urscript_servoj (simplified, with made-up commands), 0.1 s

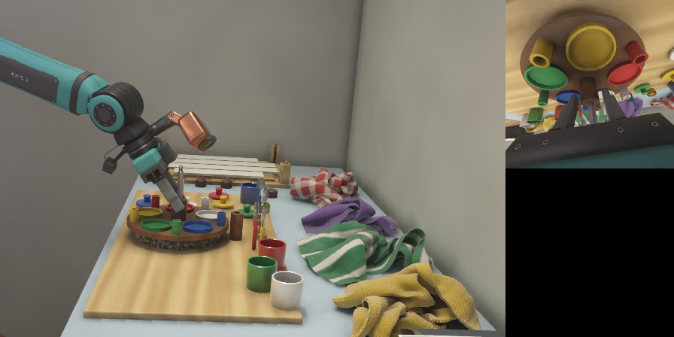R joints 14 -9 114 14 41 -24, 673 -118 85, 57 2 -82, -3 100 0, 46. Camera 797 -1296 428, 2 98 -22, 100 0 7
servoj([0.2469, -0.1487, 1.9931, 0.2414, 0.7171, -0.4145])
rq_move(149)

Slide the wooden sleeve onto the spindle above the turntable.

servoj([0.2475, -0.1504, 1.9882, 0.2402, 0.7240, -0.4130])
